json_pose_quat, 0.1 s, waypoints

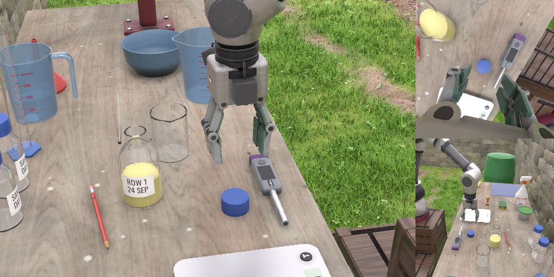R 73 -516 130, 0 1 -100, -9 100 1, 64. Camera 825 -664 608, -85 11 -52, 15 99 -3
{"arm": {"position": [0.073, -0.516, 0.130], "rotation": [0.000, -0.045, 0.999, 0.003], "gripper": 0.064}}

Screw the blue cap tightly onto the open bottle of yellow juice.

{"arm": {"position": [0.068, -0.518, 0.084], "rotation": [-0.002, -0.047, 0.999, 0.000]}}
